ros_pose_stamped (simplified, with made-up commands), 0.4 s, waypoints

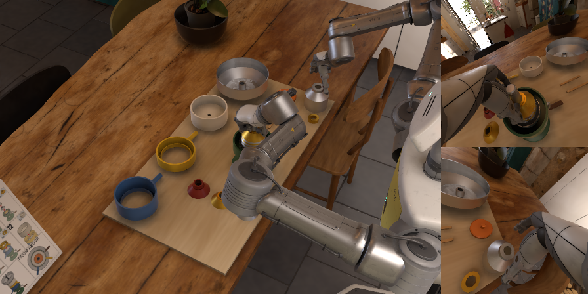R 375 -645 129, 0 0 -100, 42 -91 0, 104, tips 9 -11 133, 25 111 135, 7 113 135, -11 44 72. L 539 -283 188, -6 -23 -97, -97 25 0, 14, tips 16 -30 122, 18 -72 124, 7 -49 68, -11 -47 60. Base. Camera 314 924 1396, 18 -67 -72, -97 -25 -1
right_pose: {position: {x: 0.3749, y: -0.6447, z: 0.1289}, orientation: {x: 0.976, y: 0.217, z: -0.002, w: 0.001}}
right_gripper: {position: 0.1037}
right_thumb: {thumb_x: 0.0087, thumb_y: -0.0106, thumb_z: 0.1328}
right_index: {index_x: 0.0253, index_y: 0.1113, index_z: 0.1353}
right_middle: {middle_x: 0.0066, middle_y: 0.1129, middle_z: 0.1353}
right_ring: {ring_x: -0.0111, ring_y: 0.0437, ring_z: 0.0717}
left_pose: {position: {x: 0.5388, y: -0.2830, z: 0.1884}, orientation: {x: 0.607, y: -0.785, z: 0.075, w: 0.096}}
left_gripper: {position: 0.0141}
left_thumb: {thumb_x: 0.0163, thumb_y: -0.0300, thumb_z: 0.1224}
left_index: {index_x: 0.0180, index_y: -0.0717, index_z: 0.1235}
left_middle: {middle_x: 0.0071, middle_y: -0.0490, middle_z: 0.0678}
left_ring: {ring_x: -0.0108, ring_y: -0.0467, ring_z: 0.0600}
base: {forward: 0.0000, left: 0.0000, turn_left: 0.000}

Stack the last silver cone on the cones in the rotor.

right_pose: {position: {x: 0.3748, y: -0.6446, z: 0.1290}, orientation: {x: 0.976, y: 0.217, z: -0.002, w: 0.000}}
right_thumb: {thumb_x: 0.0092, thumb_y: -0.0098, thumb_z: 0.1329}
right_index: {index_x: 0.0248, index_y: 0.1129, index_z: 0.1343}
right_middle: {middle_x: 0.0063, middle_y: 0.1130, middle_z: 0.1350}
right_ring: {ring_x: -0.0111, ring_y: 0.0437, ring_z: 0.0718}
left_pose: {position: {x: 0.5387, y: -0.2830, z: 0.1886}, orientation: {x: 0.607, y: -0.785, z: 0.074, w: 0.097}}
left_gripper: {position: 0.0243}
left_thumb: {thumb_x: 0.0153, thumb_y: -0.0235, thumb_z: 0.1224}
left_index: {index_x: 0.0169, index_y: -0.0787, index_z: 0.1236}
left_middle: {middle_x: 0.0071, middle_y: -0.0483, middle_z: 0.0748}
left_ring: {ring_x: -0.0108, ring_y: -0.0454, ring_z: 0.0665}
